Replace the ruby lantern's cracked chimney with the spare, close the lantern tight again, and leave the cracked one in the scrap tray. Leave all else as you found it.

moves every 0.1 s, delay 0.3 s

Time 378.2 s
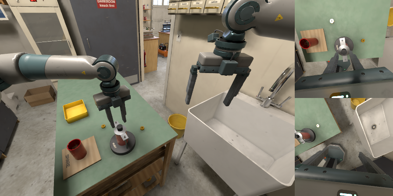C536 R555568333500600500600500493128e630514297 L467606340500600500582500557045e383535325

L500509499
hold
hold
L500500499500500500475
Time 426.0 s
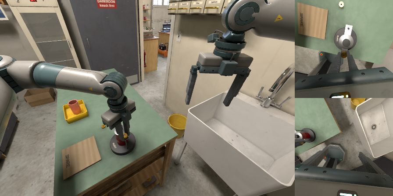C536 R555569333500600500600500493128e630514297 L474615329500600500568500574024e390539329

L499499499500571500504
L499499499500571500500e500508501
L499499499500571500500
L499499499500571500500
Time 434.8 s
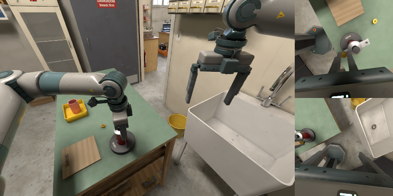C536 R555567333500600500600500493128e630514296 L474614329500600500475500597024e390551331

L500499499500435500500e500496500
L500500499500430500500
L500500499500429500500
L500500499500429500500e499493499
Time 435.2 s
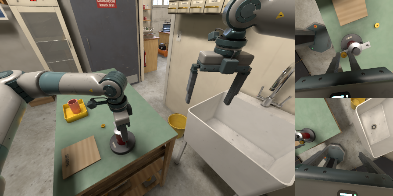C536 R555567333500600500600500493128e630514296 L474614329500600500447500585032e390550331

L500499499500429500500
L500499499500429500500
L500499499500429500500
L500499499500429500500
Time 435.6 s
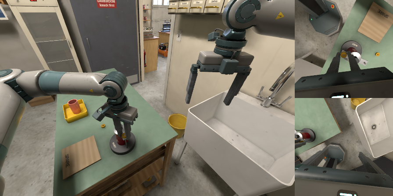C536 R555568333500600500600500493128e630514296 L474614329500600500404500528032e390549330

L500499499500429500500e498493499
L500499499500429500500
L500499499500429500500
L500499499500429500500
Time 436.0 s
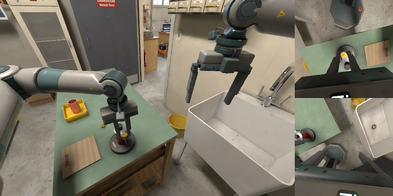C536 R555567333500600500600500493128e630513296 L474613329500600500421500439032e390546330

L500499499500429500500e498493499
L499499499501429500500
L499499499501429500500
L500499498501430500500
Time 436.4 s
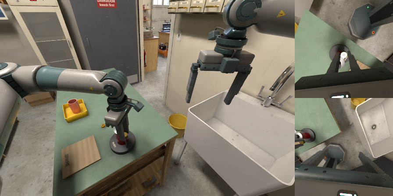C536 R555567333500600500600500493128e630513296 L474613329500600500492500400032e390544330

L500499498500430500500e501495500
L500499499500429500500
L500499499500429500500
L500500499500429500500e500493499
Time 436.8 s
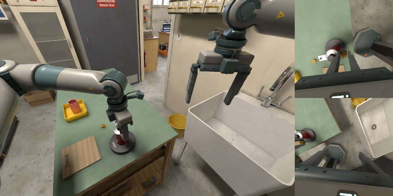C536 R555567333500600500600500493128e630514296 L474614329500600500568500427032e390542330

L500499499500429500500
L500499499500429500500
L500499499500429500500
L500499499500433500500e501493499
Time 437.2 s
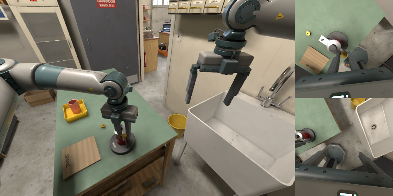C536 R555568333500600500600500493128e630514296 L474614329500600500600500490032e390541330

L499499499500452500500
L499499499500478500487
L500499499500515500500
L500499499500544500500
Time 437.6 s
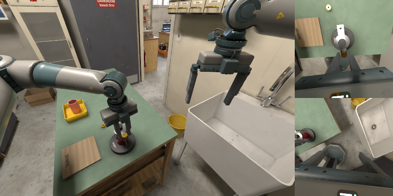C536 R555568333500600500600500493128e630514296 L474614329500600500574500567032e390538329

L500499499500563500500e501507502
L500499499500569500493
L500499499501570500504
L500499499501571500500
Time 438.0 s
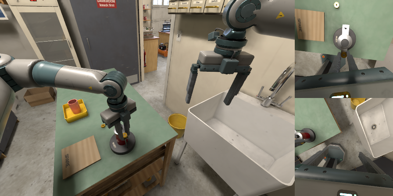C536 R555567333500600500600500493128e630514296 L474614329500600500574500567024e390538329

L499499498500571500500e499508501
L499499498500571500500
L499499498500571500500
L499499499500571500500e500507501
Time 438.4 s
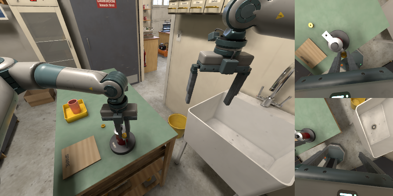C536 R555568333500600500600500493128e630514296 L474614329500600500600500492024e390540330

L499499499500571500500
L499500499500571500500
L499500499500571500500e499505500
L499500499500571500500
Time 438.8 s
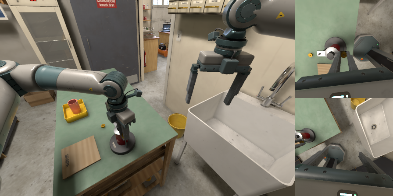C536 R555568332500600500600500493128e630514296 L474614329500600500553500415024e390543330

L499500499500571500500
L499499499500571500500
L499499499500571500500e500507501
L499500499500571500500
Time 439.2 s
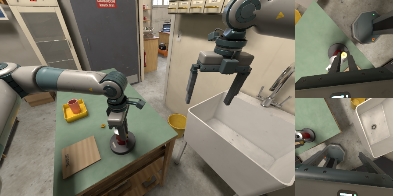C536 R555567333500600500600500493128e630514296 L474614329500600500473500404024e389545330

L499500499500571500500
L499500499500571500500e501506501
L499500500501571500500
L499499500501571500500
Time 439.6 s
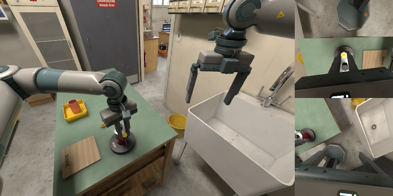C536 R555567333500600500600500493128e630514296 L474614329500600500410500456024e389548330

L499499500501571500500
L499500500500571500500e502506501
L499500499500571500500
L499500499500567500500
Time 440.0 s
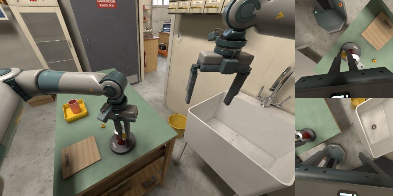C536 R555568333500600500600500493128e630514297 L474614329500600500407500536024e389550331

L500500499501548500500
hold
hold
L500499499500502500500
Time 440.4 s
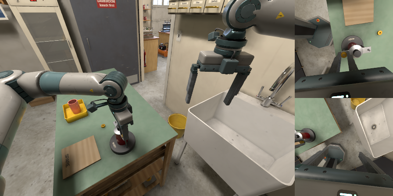C536 R555568333500600500600500493128e630514296 L474614329500600500462500592024e390551331

hold
hold
hold
L500499499500478500510e500496500
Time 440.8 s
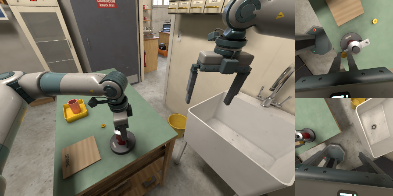C536 R555567333500600500600500493128e630514296 L474614329500600500475500597024e390552331

L500499499500456500507
L499499499500439500500
L499500499500434500500e500495499
L499500499500433500500
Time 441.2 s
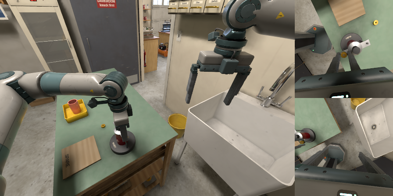C536 R555568333500600500600500493128e630514296 L474614329500600500456500590031e390551331

L500499499500432500500
L500499499500432500500
L500499499500433500500e499494499
L500499499500433500500
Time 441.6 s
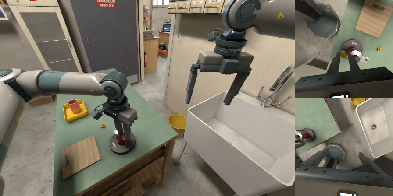C536 R555568333500600500600500493128e630514296 L474614329500600500409500542031e390549331

L500499499500433500500
L500499499500432500500
L500499499500433500500e500496500
L500499499500433500500
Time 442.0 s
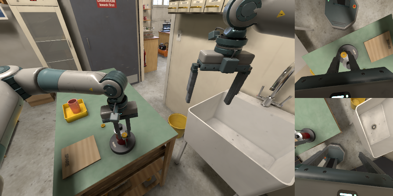C536 R555567333500600500600500493128e630513296 L474613329500600500410500456031e390546330

L500499499501433500500
L500500499501432500500e499493499
L500499499500433500500
L500499499500433500500
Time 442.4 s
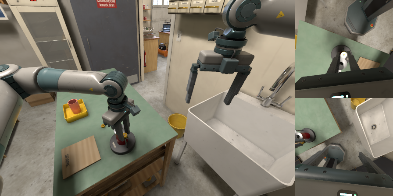C536 R555568333500600500600500493128e630514296 L474614329500600500468500405031e390546330

L499499499500433500500
L499499499500432500500e500494499
L500499499500432500500
L500499499500433500500
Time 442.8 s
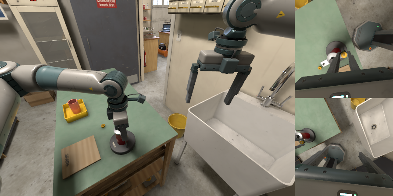C536 R555567333500600500600500493128e630514296 L474614329500600500545500411031e390543330

L500500498500433500500
L500499499501433500500e500492499
L500499499501433500500
L500499499500433500500
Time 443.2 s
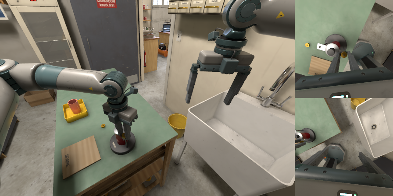C536 R555567333500600500600500493128e630514296 L474614329500600500592500460031e390541330

L499500498500436500500
L499499499500454500500
L499499499500479500488
L500499499500515500500e502501501
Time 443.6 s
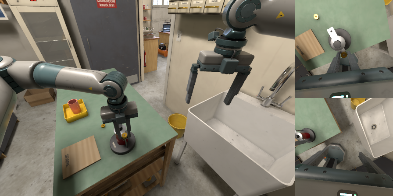C536 R555567333500600500600500493128e630514296 L474614329500600500589500545031e390539329

L500499499500544500500
L500499499500563500500
L500499499500569500493e501505501
L500499499500571500504
